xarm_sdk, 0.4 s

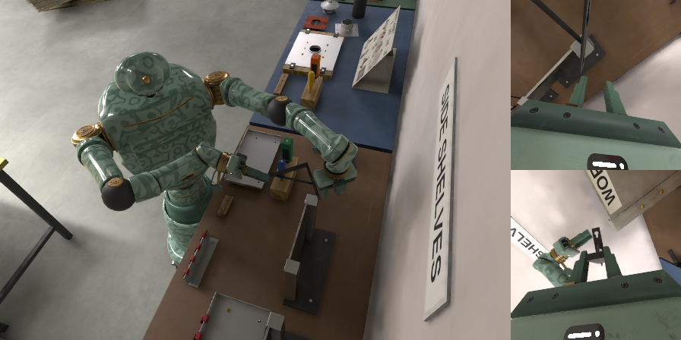R 477 188 359, 74 63 -22, -39 14 -91, 27. L 634 329 354, -4 3 -100, 23 97 2, 32. Base. Camera 1061 -112 1273, -55 25 -80, 51 86 -7
right.set_servo_cartesian([476.6, 188.5, 359.5, -103.7, 20.7, -54.5])
right.set_gripper_position(211)
left.set_servo_cartesian([634.1, 329.1, 354.2, 179.1, -2.5, 166.5])
left.set_gripper_position(245)
base.move(0.0, 0.0, 0.0)

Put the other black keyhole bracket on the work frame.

right.set_servo_cartesian([462.1, 136.4, 368.0, -110.7, 32.7, -63.6])
right.set_gripper_position(0)
left.set_servo_cartesian([607.9, 409.7, 309.9, 182.1, 1.2, 162.3])
base.move(0.0, -0.1, 0.0)
